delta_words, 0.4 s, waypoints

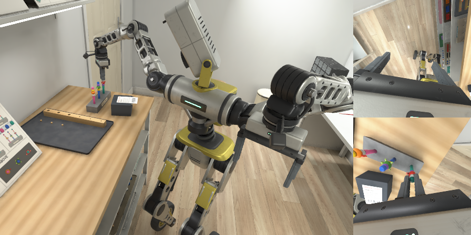R -386 597 1379, 0 100 0, -50 0 87, 13. L 232 368 417, 0 100 0, -81 0 58, 110. Base. Camera 742, 5 52 85, 99 -10 0

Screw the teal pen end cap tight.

R left 1 down 3 near 1 cw 29 close 3 L right 0 B500500500
